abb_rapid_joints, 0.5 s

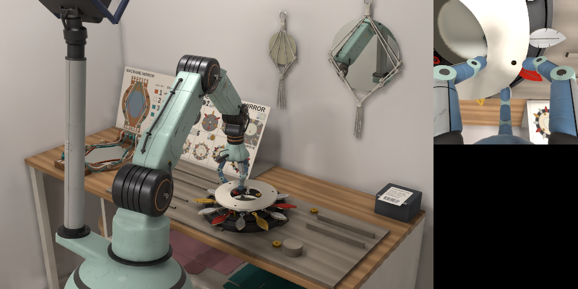R joints -15 40 85 -5 48 -42, 531 140 86, -2 -3 -100, 50 86 -3, 59, tips 0 -40 147, 31 18 146, -32 17 146. Torso joints 259. Base. Camera -857 -932 950, 71 59 -38, 64 -77 -2
MoveAbsJ [-14.7,39.8,84.8,-4.5,48.4,-42.1], vmax, fine, tool0;
g_MoveTo 58.6;
Set_thumb [0.0,-39.9,146.7];
Set_index [31.1,17.8,146.3];
Set_middle [-31.8,17.2,146.2];
Set_torso [259.4];
Set_base [0.0,0.0,0.0];

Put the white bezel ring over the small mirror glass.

MoveAbsJ [-15.4,41.4,83.4,-5.4,48.8,-41.0], vmax, fine, tool0;
g_MoveTo 43.5;
Set_thumb [0.0,-29.4,144.3];
Set_index [25.6,10.3,144.3];
Set_middle [-25.5,9.7,144.3];
